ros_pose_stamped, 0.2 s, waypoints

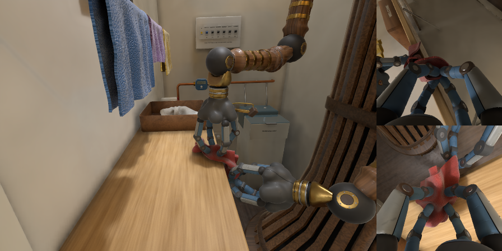R 458 48 889, 2 0 -100, 96 29 2, 43, tips 0 -32 179, 30 0 179, 0 31 178, -33 0 178. L 408 127 820, 72 -65 -25, -41 -11 -90, 9, tips 0 15 175, 13 2 173, -2 -13 173, -13 -1 174. Base. Camera 534 632 1202, 3 -93 -36, -100 -2 -3
right_pose: {position: {x: 0.4575, y: 0.0484, z: 0.8892}, orientation: {x: 0.596, y: 0.803, z: 0.004, w: 0.008}}
right_gripper: {position: 0.0432}
right_thumb: {thumb_x: 0.0000, thumb_y: -0.0319, thumb_z: 0.1787}
right_index: {index_x: 0.0298, index_y: 0.0000, index_z: 0.1785}
right_middle: {middle_x: -0.0004, middle_y: 0.0309, middle_z: 0.1782}
right_ring: {ring_x: -0.0330, ring_y: -0.0004, ring_z: 0.1783}
left_pose: {position: {x: 0.4076, y: 0.1270, z: 0.8196}, orientation: {x: -0.446, y: 0.653, z: -0.595, w: 0.142}}
left_gripper: {position: 0.0085}
left_thumb: {thumb_x: 0.0000, thumb_y: 0.0155, thumb_z: 0.1746}
left_index: {index_x: 0.0129, index_y: 0.0019, index_z: 0.1731}
left_middle: {middle_x: -0.0020, middle_y: -0.0127, middle_z: 0.1731}
left_ring: {ring_x: -0.0135, ring_y: -0.0011, ring_z: 0.1737}
base: {forward: 0.0000, left: 0.0000, turn_left: 0.000}

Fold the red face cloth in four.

right_pose: {position: {x: 0.4575, y: 0.0485, z: 0.8887}, orientation: {x: 0.595, y: 0.803, z: 0.003, w: 0.008}}
right_gripper: {position: 0.0437}
right_index: {index_x: 0.0296, index_y: -0.0002, index_z: 0.1785}
right_middle: {middle_x: 0.0001, middle_y: 0.0317, middle_z: 0.1780}
right_ring: {ring_x: -0.0325, ring_y: 0.0000, ring_z: 0.1784}
left_pose: {position: {x: 0.4016, y: 0.1315, z: 0.8314}, orientation: {x: -0.443, y: 0.678, z: -0.559, w: 0.176}}
left_gripper: {position: 0.0000}
left_thumb: {thumb_x: 0.0000, thumb_y: 0.0117, thumb_z: 0.1724}
left_index: {index_x: 0.0072, index_y: -0.0001, index_z: 0.1698}
left_middle: {middle_x: 0.0002, middle_y: -0.0073, middle_z: 0.1699}
left_ring: {ring_x: -0.0066, ring_y: -0.0001, ring_z: 0.1700}
base: {forward: -0.0001, left: 0.0000, turn_left: 0.000}
